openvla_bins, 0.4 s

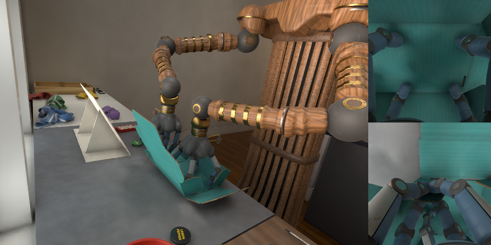R -93 128 908, -14 95 27, 97 19 -15, 1, tips 0 -10 177, 10 -1 177, -2 10 178, -12 1 177. L 32 215 830, -12 95 29, 97 17 -16, 120, tips 0 70 179, 71 1 179, 0 -70 178, -71 0 179. Base. Camera 1323, 11 -95 -29

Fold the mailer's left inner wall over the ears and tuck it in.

128 128 128 128 128 128 0 128 128 128 128 128 128 128 128 128 128 128 128 133 92 116 128 128 128 189 128 140 128 141 127 127 128 116 128 114 128 126 128 128 128
